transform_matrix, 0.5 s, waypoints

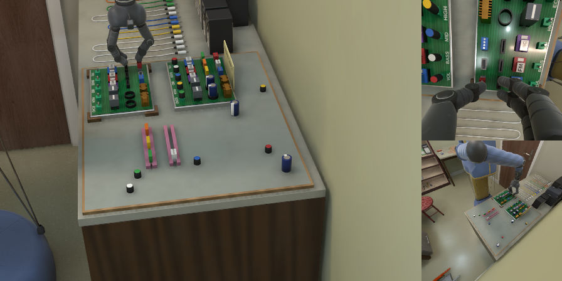R 615 142 76, 0 0 -100, -99 -17 0, 22, tips 0 -22 176, 15 22 178, -15 22 178. Base. Camera 878 -1715 1112, -1 81 -59, 100 0 -3
matrix: 0.169 -0.986 -0.004 0.615 -0.986 -0.169 0.000 0.142 -0.001 0.004 -1.000 0.076; gripper: 0.022; thumb: 0.000 -0.022 0.176; index: 0.015 0.022 0.178; middle: -0.015 0.022 0.178
base: 0.000 0.000 0.000

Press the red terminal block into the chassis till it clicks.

matrix: 0.169 -0.986 -0.013 0.615 -0.986 -0.169 -0.001 0.142 -0.001 0.013 -1.000 0.058; gripper: 0.024; thumb: 0.000 -0.025 0.178; index: 0.015 0.021 0.178
